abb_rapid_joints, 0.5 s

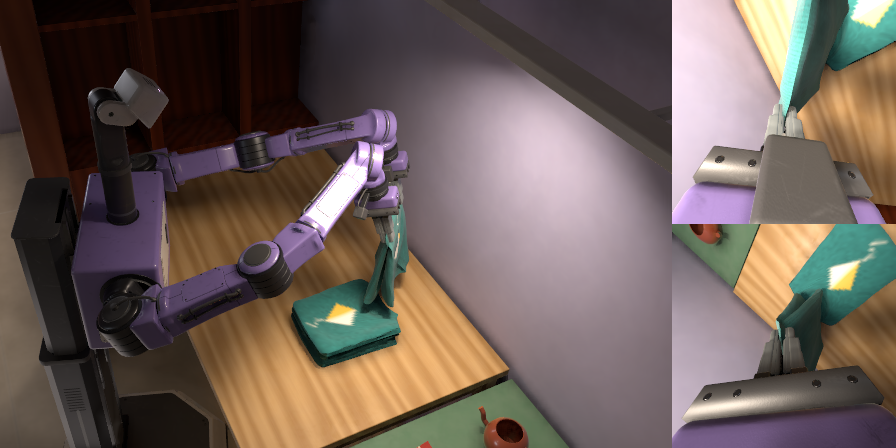R joints 112 2 91 48 -52 -121 18, 642 -35 1098, 32 -13 -94, -87 35 -35, 7. L joints 100 7 121 38 -72 -120 -43, 698 102 1099, 32 -13 -94, -87 35 -35, 7. Torso joints 671. Base. Camera 245 -1172 2119, 18 75 -64, 98 -17 8
T_ROB_R: MoveAbsJ [112.0,1.8,90.5,47.5,-52.1,-121.2,17.6], vmax, fine, tool0;
T_ROB_R: g_MoveTo 7.4;
T_ROB_L: MoveAbsJ [99.6,6.6,121.2,38.4,-72.3,-119.7,-42.5], vmax, fine, tool0;
T_ROB_L: g_MoveTo 6.9;
Set_torso [671.3];
Set_base [0.0,0.0,0.0];

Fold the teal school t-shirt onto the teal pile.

T_ROB_R: MoveAbsJ [110.6,5.9,92.3,51.5,-57.9,-115.2,5.6], vmax, fine, tool0;
T_ROB_R: g_MoveTo 5.7;
T_ROB_L: MoveAbsJ [98.4,10.4,118.1,48.4,-72.6,-119.1,-28.3], vmax, fine, tool0;
T_ROB_L: g_MoveTo 5.4;
